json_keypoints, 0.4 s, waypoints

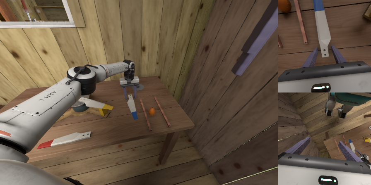R 404 -175 408, 0 0 -100, 0 100 0, 128. L 645 286 15, 0 0 -100, -56 83 0, 60. Base. Head 20 38. Camera 151 30 489, 74 28 -61, 35 -94 0
{"right": {"points": [404.5, -174.9, 528.3, 404.5, -248.7, 408.2, 404.5, -100.7, 408.3]}, "left": {"points": [645.3, 286.1, 134.9, 622.4, 319.4, 15.0, 667.6, 253.4, 14.7]}, "base": [0.0, 0.0, 0.000], "head": [0.358, 0.659]}

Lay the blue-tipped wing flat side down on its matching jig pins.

{"right": {"points": [404.4, -174.8, 528.3, 404.4, -248.7, 408.2, 404.5, -100.7, 408.4]}, "left": {"points": [645.4, 285.1, 134.5, 638.6, 294.7, 14.5, 651.5, 275.9, 14.4]}}
